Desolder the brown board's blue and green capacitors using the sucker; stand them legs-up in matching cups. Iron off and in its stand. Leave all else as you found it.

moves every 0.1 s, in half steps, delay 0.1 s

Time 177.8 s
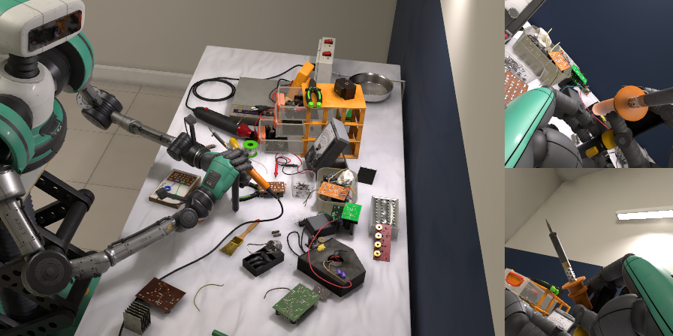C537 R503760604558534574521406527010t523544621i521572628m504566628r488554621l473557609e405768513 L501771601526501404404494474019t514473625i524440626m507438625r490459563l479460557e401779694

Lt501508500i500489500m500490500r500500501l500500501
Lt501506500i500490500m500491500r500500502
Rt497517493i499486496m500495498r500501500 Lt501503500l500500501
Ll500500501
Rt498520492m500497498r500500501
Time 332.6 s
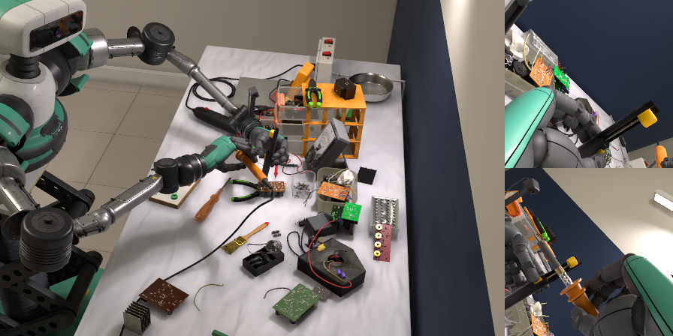C537 R507749591575559529532429563011t524540622i522569627m504564627r487557622l473558610e415726494 L522762615482490402403485519017t515472624i523439625m506439625r490459560l479460554e441729705

R479488497532482502500 L463502465504534489500i500502500
R480486496534482501500 L465502464506534488500
R481486498534482501500 L465502464506534488500
R481488498532482502500 L465502464504534489500
R484488503532482502500 L466510465503532492500
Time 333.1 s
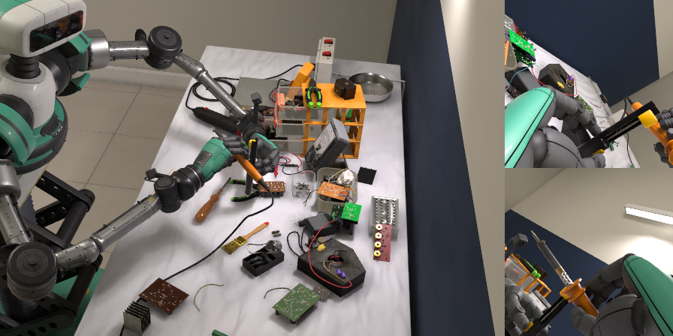C537 R501745592566548557524414544011t524540622i522568627m504564627r487557622l473558610e404749495 L511763606453497412412493548017t515472624i524439625m506439625r490459560l479460554e447728697

R492490511532484502500 L469522468503530492500
R509492527527488500500 L479536479502518495500
R527496542518492500500 L491544491501508497500
R536500552 L498534501
R535500550502498499500 L501518502
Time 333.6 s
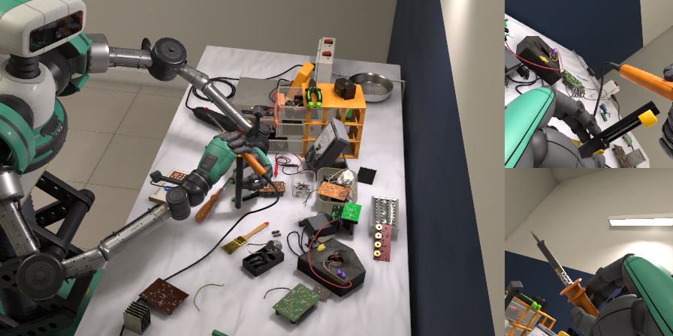C537 R503743599558534574522406527011t524540622i522568627m504564626r487557622l473558610e403766508 L505771601438500422422496562017t515472624i524439625m506439625r490459560l479460554e451732687

R521500530 L500506500
R507498510
Rt499517492i499484496m500497499r500497499
hold
hold
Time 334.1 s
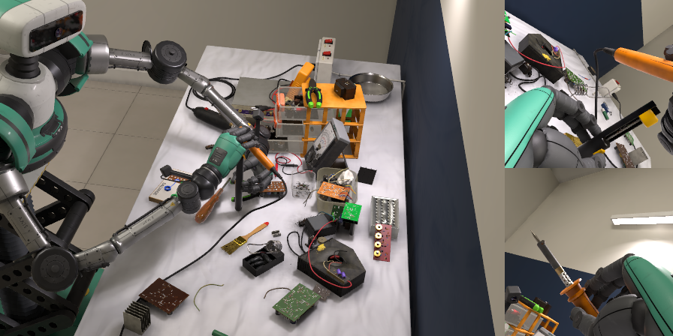C537 R507743604558534574521406527011t524540621i522569627m504563626r487557622l473558610e408766514 L505773601438500422422496562017t515472624i524439625m506439625r490459560l479460554e451733685

hold
R500518500494500492500 Lt499494499i500503499l500499499
R500534500489502486500e487524519 Lt500493499i499504499m500503499r500499499
R500542500490502489500e483528524 Lr499499498
R500542500e484522521 Li499504499m500504499l500500499
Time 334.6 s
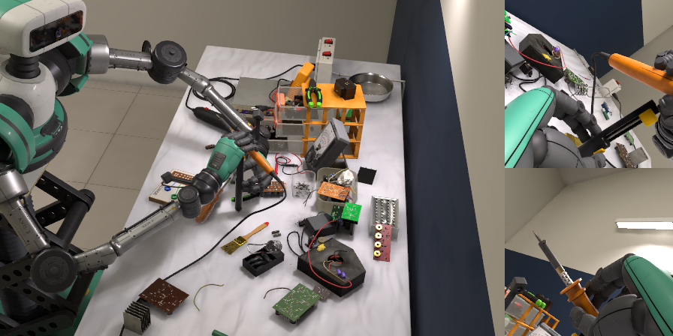C537 R507748604561534572515406532010t525541621i521569627m504563626r487556621l473558610e406770517 L505773601438501422422496562016t515471624i524439626m506439626r490458559l479459553e451733686

R500546500 Lt499495499
R502548499
R504550498t497516493i499482495 L500500500
R504550498
R502546499i500479495m500496499
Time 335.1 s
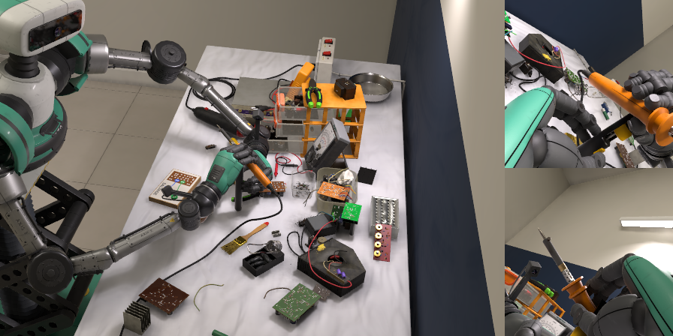C537 R506757604561534572515406532009t526544620i521571628m504564627r487556621l473558610e403773521 L505773601438501422422496562017t515471624i524439626m507439626r490458558l478459553e451733685

R502540499
R504530500
R506528499t491506497i499474493m501491495r501497499 Lt499496499i500503499m500503499
Lr500500501l501500501
hold
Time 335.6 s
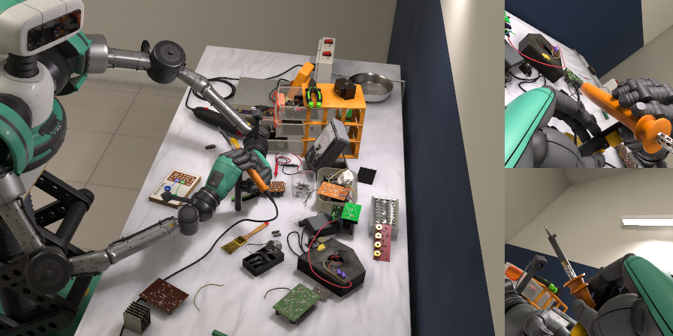C537 R506760604561534572515406532007t527548619i520575628m504565627r487557622l473558610e402775522 L505773601438501422422496562017t515471624i524439626m507439626r490458558l478459553e451733685

R506526499500500500500 Lt500495499i499504499
Lt500494499m499504499
Lt500495499i499503499m499503499
Lt500498500i500501500m500501500
R507526501 Lt500501500i500499500m501500500
Lt500502500i500499500m501499500
Lt500502500i500498500m500498500
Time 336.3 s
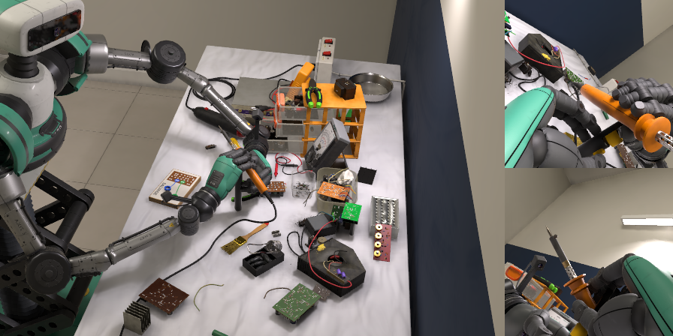C537 R506760604560534572515406532007t527548619i520574628m504565627r487556621l473558610e402775522 L505772601438501422422496562020t515473625i524438626m507438626r490458559l479459554e451733685

Lt500502500i500498500m500497500
Lt500504500i500496500m500496500
Lt500502500i500495500m500495500r500501502l500501501
Lt500500499m500497499r500502503
Lr500501504l500500502
Lt500499500r500501504l500500502
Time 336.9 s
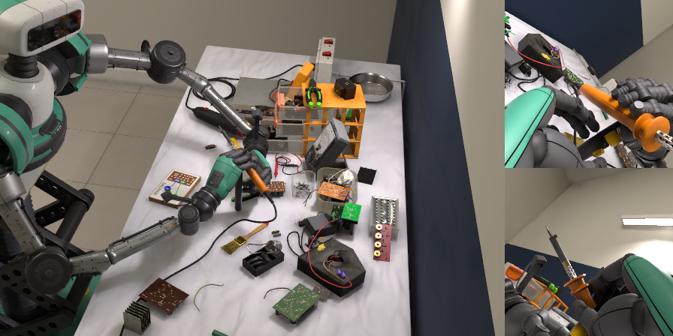C537 R506760604560534572515406532007t527548619i519574628m504565627r487556621l473558610e402775522 L505772601438501422422496562028t515475624i524432626m507432626r490459561l478460555e451733685

Li500501500r500500502
Lr500500502l500500502
Lt500499500r500500502
Ll500500502
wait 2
Ll501501501
hold
L506504499
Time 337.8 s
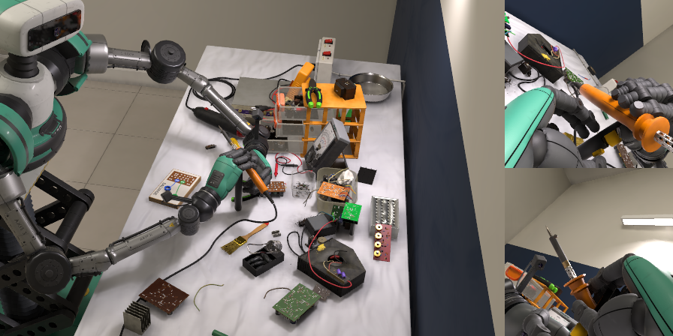C537 R506760604560534572515406532007t527547619i519574628m504565627r487556621l473558610e402775522 L505772601438501422422496562027t515474624i524433626m507432625r490460566l478461559e451733685

L507506501
hold
L504504500
hold
Lt500499500i500502500m499501500
L504500498t500495500i500507500m499505500
L502498499m500505500
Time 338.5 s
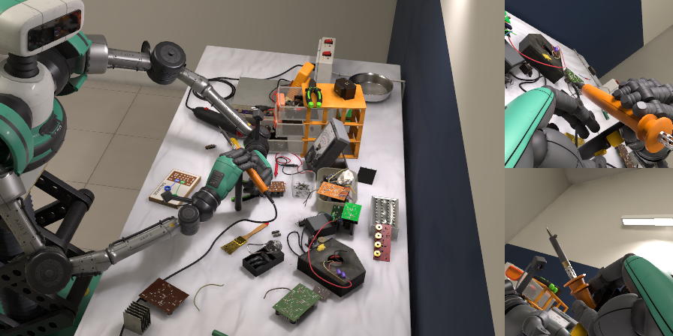C537 R506760604560534572515406532007t526547620i519574628m504565627r487556621l473558610e402775522 L505773601438501422422496562026t515474624i524434626m506433625r490460566l479461559e451734685

L500496500t501500500i500507499m500505500
Lt501501500i500503500m500505500
Li500502499m500505500
Lt500496499i499503499m500501499
Lr500500499l500500499
Lr500500498
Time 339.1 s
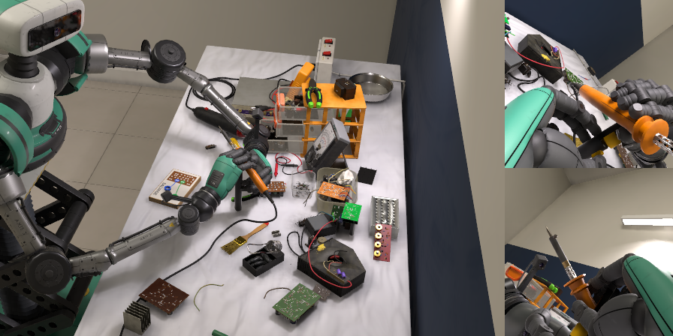C537 R506760604560534572515406532007t526547620i519574628m504565627r487556621l473558610e402775522 L505772601438501422422496562019t515473624i524439626m506438625r490460566l479461559e451733686

hold
Ll501500499
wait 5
R504516500
R503504501
R502496499
R500490500i501477494m500493497
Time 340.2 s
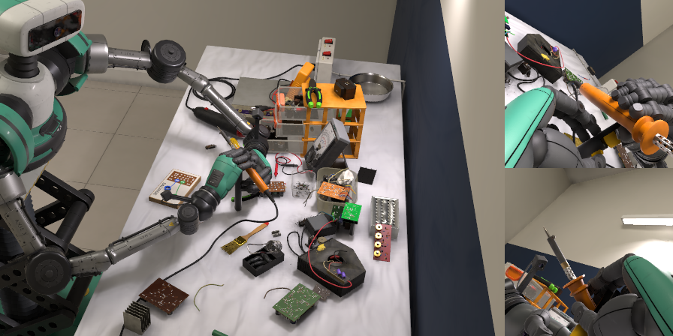C537 R506760604560535572515407532008t526545620i520572627m504564626r487556621l473558610e402774521 L505772600438501422422496562019t515473624i524439626m506438625r490460564l479461558e451733686

R500496500t493510496i501480495m500494498 L503502501
Rt494513495i500484496m500496499r500499500
R500502500
hold
Rt496516494r501498499
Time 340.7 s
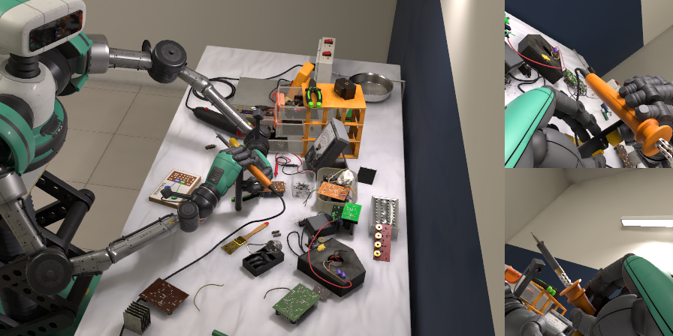C537 R506758604561534572515407532010t524539622i521567627m504562626r487556622l473558610e403774520 L505772600438501422422496562019t515473624i524439626m506438625r490460564l479461558e451733686

hold
R500496500
R501464502
R497430499t497518492r500499500
R481426478
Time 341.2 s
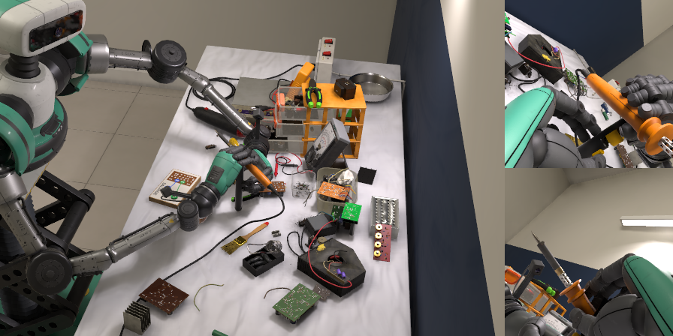C537 R506755604561534572515406532010t524539623i521567627m504562626r488556621l473558610e404773519 L505772601438500422422496562019t515473624i524439626m506438625r490460564l479461558e451733686

R465446455497500499500
R462470440490506498500
R470488443481510498500t498517493m500497499r500498499 L499498498
R487500464475514499500 L500478500
R503506488471518499500t498518492 L502456504500498500500
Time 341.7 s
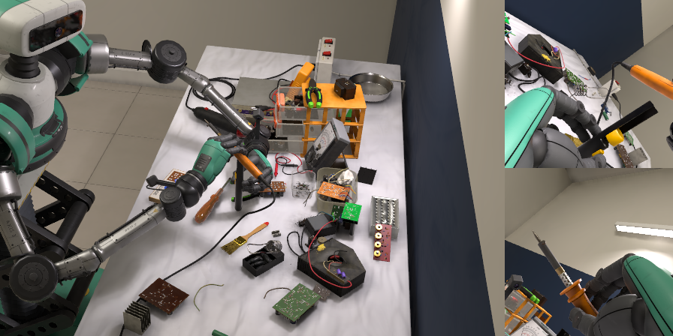C537 R499744593564539567516409538010t524540623i521567627m504562626r488556622l473558610e400762503 L505772600438501422422496562019t515473624i524439626m506438625r490460564l479461558e451733686

R513506500468518498500 L512448512499490503500e493464532
R517508503468518498500t498519491m501498499r500499500 L522456523497480508500e489470537
R517508503468520498500 L531474532496472511500
R519510502467520496500t498518492 L535490536496468511500
R520512504468520498500e545394505 L538500537497466512500
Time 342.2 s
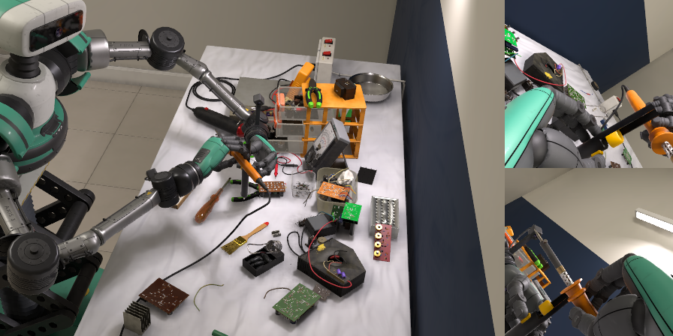C537 R503746591574553542522422558010t525540622i521568627m504562626r487555622l473558610e408738492 L510762604448497414415493552019t514473624i524439626m506438625r490460564l479461558e448726694

R520512506466520499500e545404516 L539500535497466512500
R519510507466520499500e543418526 L539498535497466512500
R519512507466518499500e540432532 L537500535495466513500
R519508507466518499500 L537498535495466513500
R519510507466520499500 L536498534497466512500
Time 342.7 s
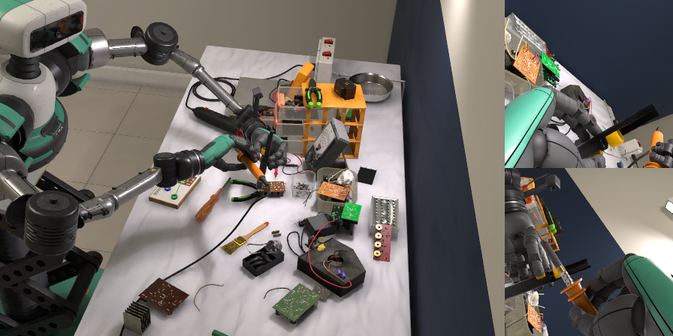C537 R508750591580559512532441574010t525540622i521568627m504562626r487555622l473558610e419716497 L521761613477490403404483524019t514473624i524439626m506438625r490460564l479461558e443727702

R519512507468520498500 L537496535496466511500
R520512508468520498500 L537498535496466511500
R521512507468520498500 L538500533497466512500
R520514508466520499500e534464561 L535502532497468512500
R519514507466518499500e532468567 L525516524498476510500
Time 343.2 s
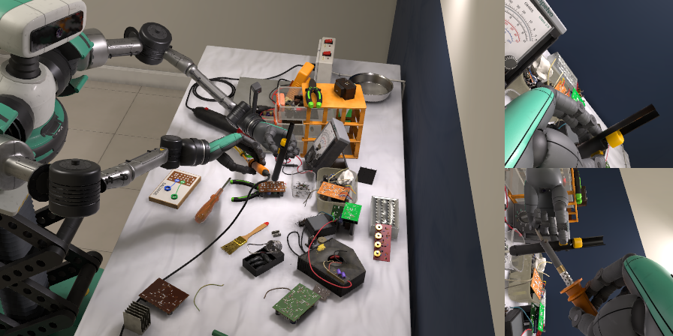C537 R514753591581556480545464581010t525540622i521568627m504562626r487555622l473558610e428705509 L532761622509487401404473495019t514473624i524439626m506438625r490460564l479461558e438731708

R520512508468518498500 L514528515498486505500
R522516509468520498500 L507524505
R523518511468520498500 L503510501498498501500
R526522521472516498500e529520568
R526530532479512497500e527542565 L497500499500498500500
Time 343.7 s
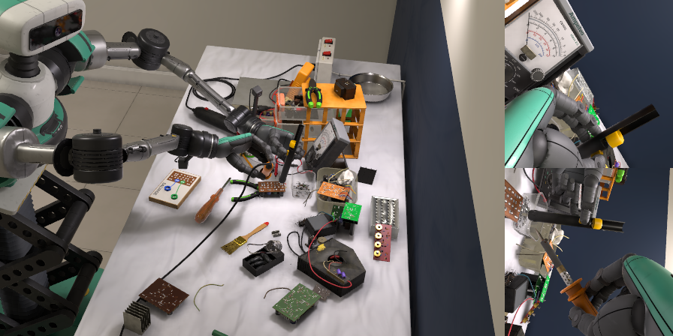C537 R520757592575544451559487579010t526540622i521568627m504562626r487555622l473558610e436700527 L537766626521486403407468485019t514473624i524439626m506438625r490460564l479461558e436735707

R524534540488508499500e522554556
R519526540e514552538
R508518525e507536519
Re502514504
hold
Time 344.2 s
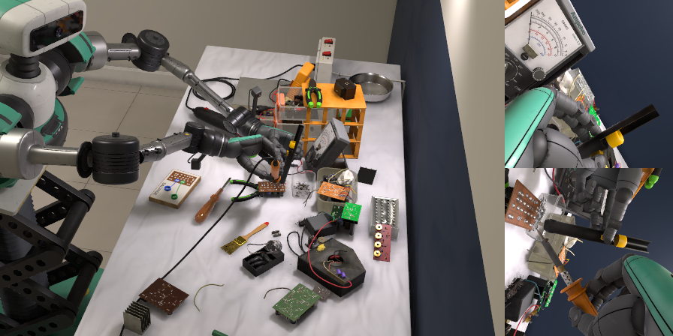C537 R525764600572538442565495576010t526540622i521568627m504562626r487555621l473558610e441712539 L537766626522486403407468484019t514473624i524439626m506438625r490460564l479461558e436736708

hold
hold
R500500500498500501500
L498496501
L496494500
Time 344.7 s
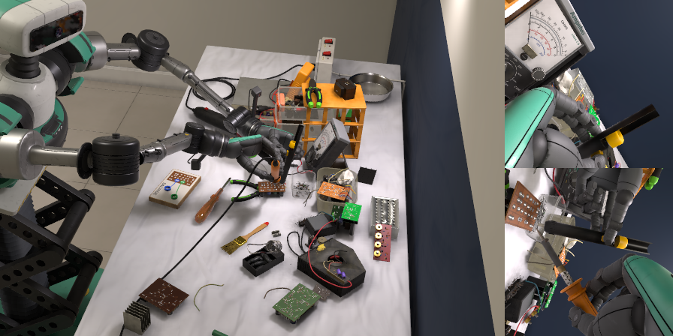C537 R525764600572538442564495576010t526540622i521568627m504562626r487555621l473558610e441712539 L536766626521486403407468484019t514473624i524439626m506438625r490460564l479461558e436736708

hold
hold
hold
R504506498 L497502499
R507514497 L496504500
R508516498 L493504499
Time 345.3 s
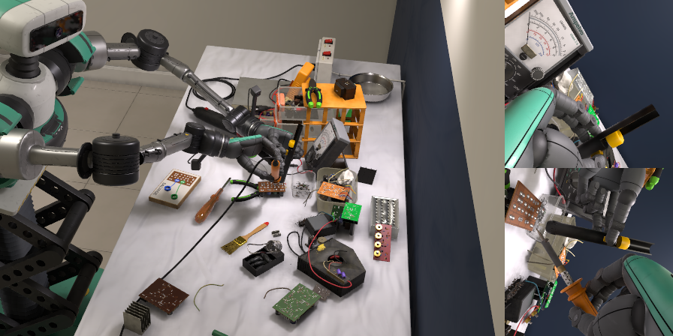C537 R525764600572538442564495576010t526540622i521568627m504562626r487555621l473558610e441712539 L536765626521486403407468484019t514473624i524439626m506438625r490460564l479461558e436736708

R505510502 L493504499
R502506504 L493504499
R499504503 L493504499
R498502501t497518492m500499500
hold
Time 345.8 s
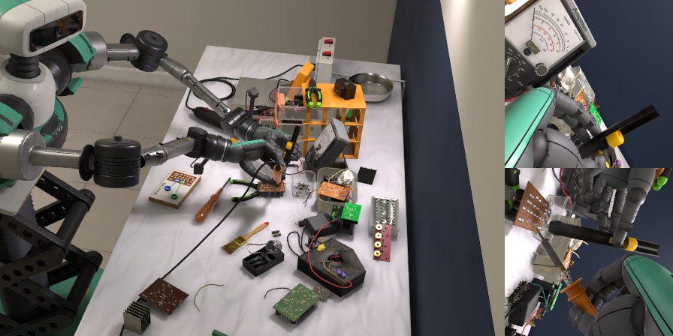C537 R527767600572538442564495576010t526540622i521568627m504562626r487555621l473558610e441714540 L534767625521486403407468484019t514473624i524439626m506438625r490460564l479461558e435737709

hold
R500500500
hold
R501500502
R500500500
R500502500
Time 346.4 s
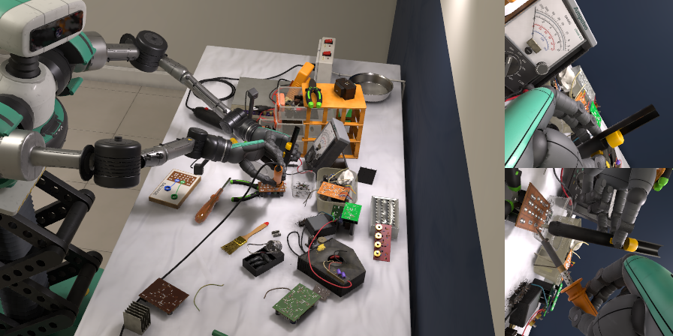C537 R527768600572538442564495576010t526540622i521568627m504562626r487555621l473558610e441715540 L534767625521486403407468484019t514473624i524439626m506438625r490460564l479461558e435737709

hold
hold
R498500501
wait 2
L500500500
L500502500
hold
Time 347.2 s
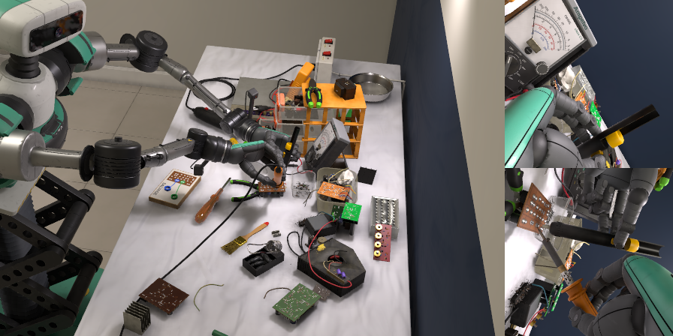C537 R527768600572538442564495576010t526540622i520568627m504562626r487555621l473558610e441715540 L534767625521486403407468484019t514473624i524439626m506438625r490460564l479461558e435737709

L499502498
hold
L500502500
hold
hold
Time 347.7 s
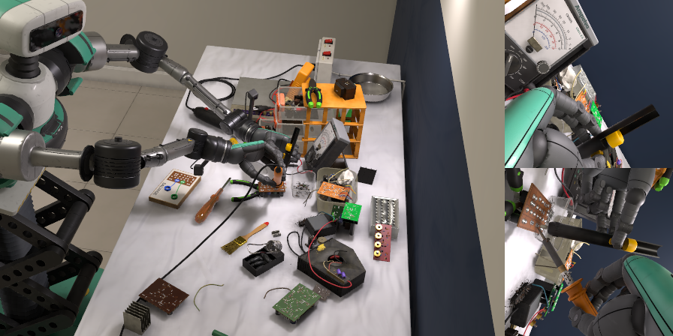C537 R527768600572538442564495576010t526540622i520568627m504562626r487555621l473558610e441715540 L534768625521486403407468484019t514473624i524439626m506438625r490460564l479461558e435738709

L499500498
hold
hold
L498500501
hold
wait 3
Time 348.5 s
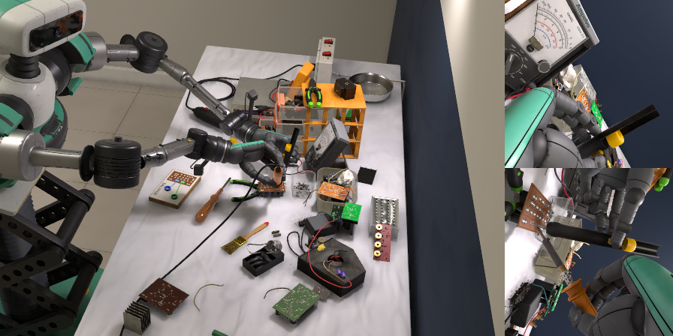C537 R527768600572538442564495576010t526540622i520568627m504562626r487555621l473558610e441715540 L534768625521486403407468484019t514473624i524439626m506438625r490460564l479461558e435738708

hold
hold
R500500500
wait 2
Lt502494499i500505499m500503500r500499498l500499499
L500500500t502493498m500503499r500500497l500500498
Lr500500497l500500498
Lt501493499i499504499m500503499r500500497l500500498
Ll500499498
hold
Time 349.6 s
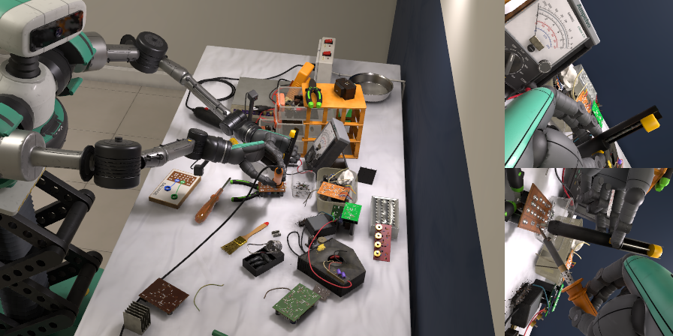C537 R527769600572538442564495576010t526540622i520568627m504562626r487555621l473558610e441715540 L534768625521486403407468484016t515471624i524441626m506439625r490460561l479460555e435738708

Li499505498r500499498l500499498
hold
hold
hold
hold
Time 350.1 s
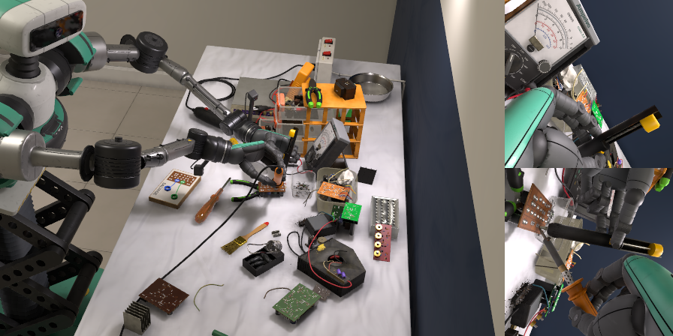C537 R527769600572538442564495576010t526540622i520568627m504562626r487555621l473558610e441715540 L534768625521486403407468484016t515471625i524441625m506439625r490459558l478459553e435738708

R494474483 L506476504
R488448466 L512454507
R483432455501506502500m500499500r501497499e486452453 L511442508505502491500
R478436455504512503500e487454464 L505450506509504482500
R479442461505522506500 L499462503512504474500
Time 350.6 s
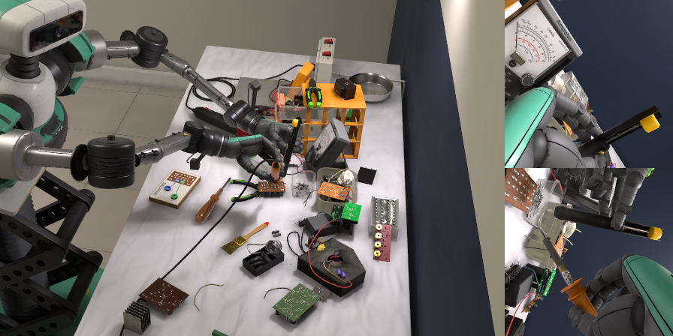C537 R524758593571538440566495575010t526540622i520568627m504563627r488554621l473558610e440709534 L536759626520487403405472484016t515471625i524441625m506439625r490459558l478459553e435734710

R480452467507530510500 L493480499516504468500
R479460475508536512500r500499499 L489490496517504465500
R479466479508536512500 L487492495517506465500
R480468481509536509500 L486492494517506465500
R481470478509536509500 L486494494517504465500
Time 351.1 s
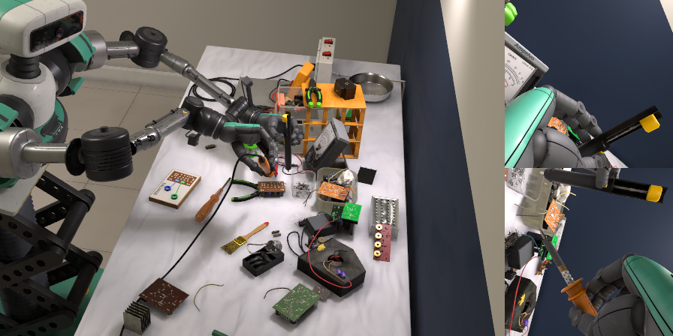C537 R518748585549548427584496554010t526540622i520568627m504562627r488554621l473558610e438703532 L534755626513497401401503487016t515471625i524441625m506439625r490459558l478459553e435735710

R481472478508536512500e501486521 L486494494517504465500t501493498i500503499r500499499e503502496
R481470478508536512500 L486494494517506465500
R481470474507536510500 L486492494517506465500
R481474469507534510500 L483496493517506465500
R482474462509534509500 L486494494515506466500
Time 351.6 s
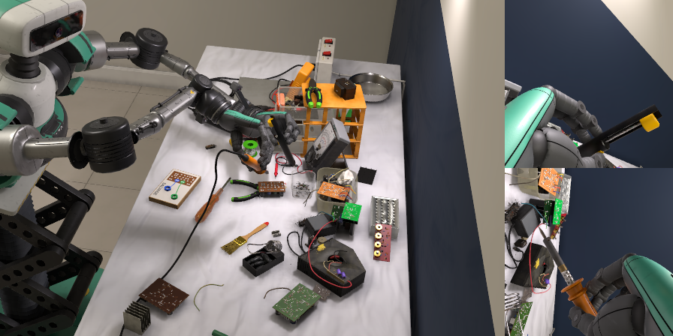C537 R512741578519557420597502524010t526540622i520568627m504563627r488554621l473558610e439701537 L530754624509509401407535494016t515471624i524441625m506439625r490458558l478459553e435735709

R482476453509534509500 L486494494515506466500
R483478437507536510500 L486492494517506465500
R484482426507534510500e492492475 L484494494517504465500
R484486412507534510500e489494463 L484494494517504465500
R485490400509532509500e486498451 L483494493517506465500
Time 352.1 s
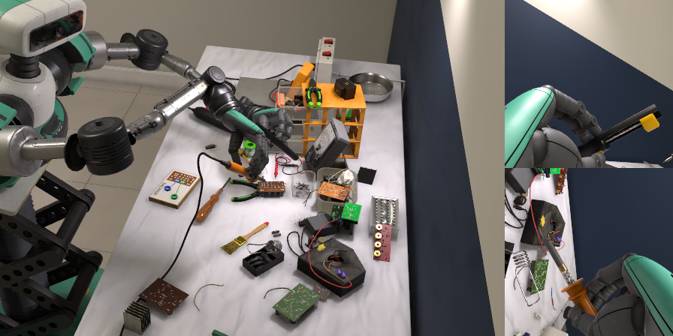C537 R507736563489564424599509494010t526540622i520568627m504563627r488554621l473558610e438699533 L526753623509521403422563506016t515471624i524441625m506439625r490458558l478459553e435736709

R488504397509528509500e483504446 L485492492517506465500
R492518400505522506500e480508445 L485494492517506465500
R497538411502514504500 L484494494517506465500
R503552428 L486494494516504468500
R506554457 L491496495510504480500
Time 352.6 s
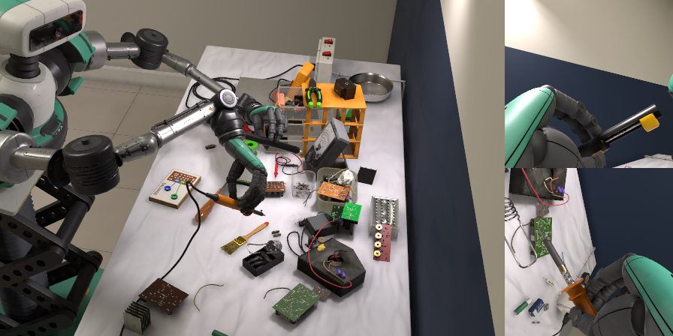C537 R504741538471567431595516475010t526540622i520568627m504563627r488554621l473558610e433701520 L523752621513532406446582520016t515471624i524441625m506439625r490458558l478459553e436735709

R507550483 L496498500503502492500
R507544501m500498499r500499500 L499498503
R505536506
R503522505
hold
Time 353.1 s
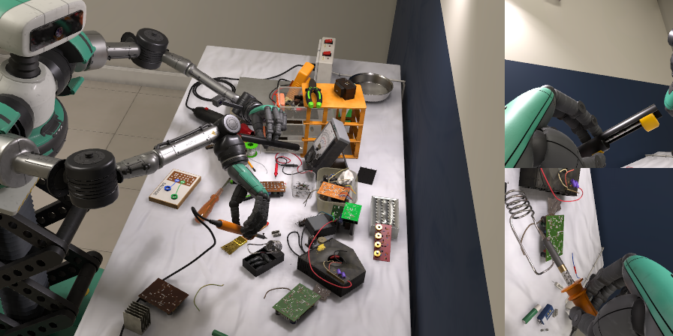C537 R506753535471566431595516475010t526540622i520568627m504563627r488555621l473558610e433707517 L522752621514534407452584523016t515471624i524441625m506439625r490458558l478459553e436735709

hold
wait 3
R497498499
R497496499
hold
R500498500501500502500
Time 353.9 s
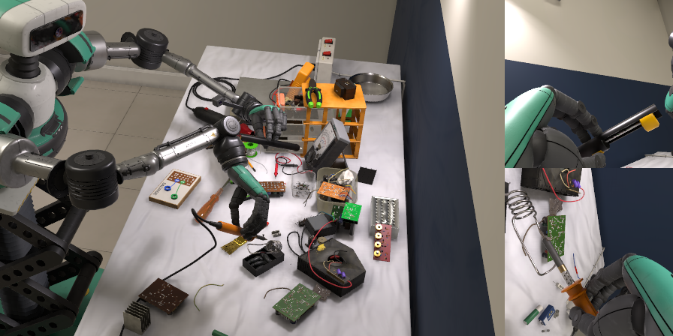C537 R506753535471566431596516475010t526540622i520568627m504563627r488555621l473558610e433708517 L522752621514534407451584523016t515471624i524441625m506439625r490458558l478459553e436735709

hold
hold
R498498501
R500502500
R505510496501498502500
R508518494500496504500
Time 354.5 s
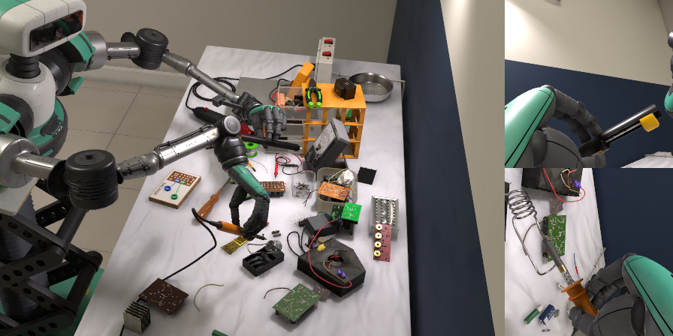C537 R506753535471566431595516475010t526540622i520568627m504563627r488555621l473558610e433708517 L522752621514534407452584523016t515471624i524441625m506439625r490458558l478459553e436735709

R509520496
R507518501
R506514504
R504508505e503498507
R502504504
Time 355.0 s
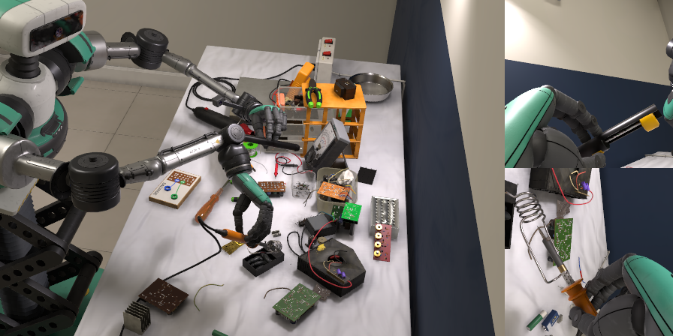C537 R508758534470566431595518477010t526540622i520568627m504563627r488555621l473558610e434710519 L522752621514534407451584523016t515471624i524441625m506439625r490458558l478459553e436735709

hold
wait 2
R500500500
R504502503
R504506505
R505506506
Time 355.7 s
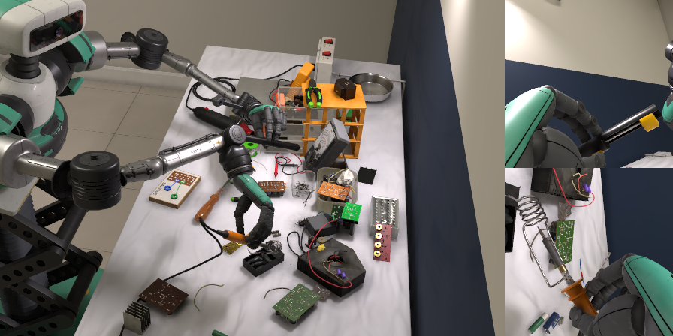C537 R509759535470566431596518477010t526540622i520568627m504563627r488555621l473558610e435710520 L522752621514534407452584523016t515471624i524441625m506439625r490458558l478459553e436735709

R505506506
R505506506
R505508506
R503508507
R503506505t497518492r500499500
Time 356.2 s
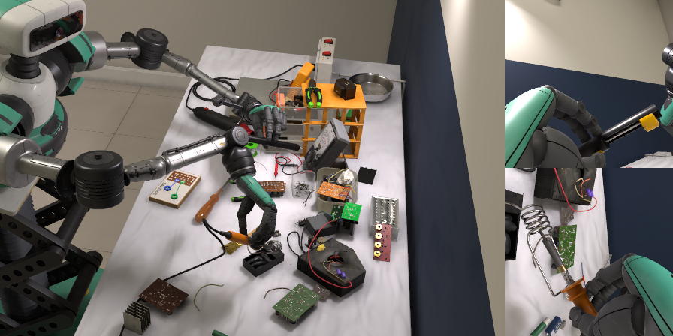C537 R510761536470566431596518477010t526540622i520568627m504563627r488555621l473558610e436711522 L522752621514534407451584523016t515471624i524441625m506439625r490458558l478459553e436735709

R504504505
R505506506
R506506508r500501500
R505506506
R505504506
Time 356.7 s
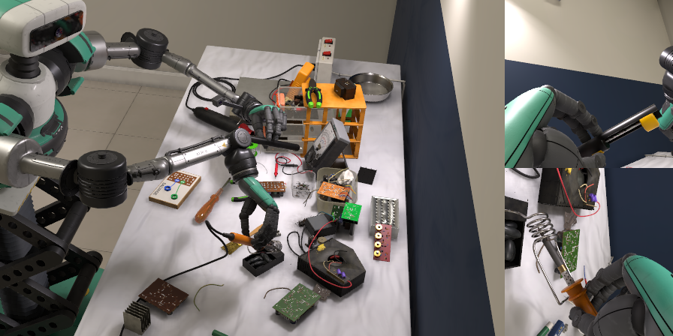C537 R512764538470566431595518477010t525540622i520568627m504563627r488555622l473558610e437712524 L522752621514534407451584523016t515471624i524441625m506439625r490458558l478459553e436735709

R503506507r500498499
R506506508
R505506506
R505504506
R505504506
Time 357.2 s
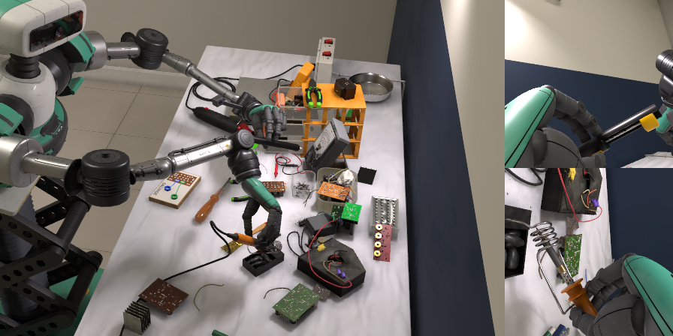C537 R513765540470566431595518477010t525540622i521568627m504563627r487556621l473558610e438714527 L522752621514534407451584523016t515471624i524441625m506439625r490458558l478459553e436735709

R506504508
R504504509
R503504507
R505506506
R505506506
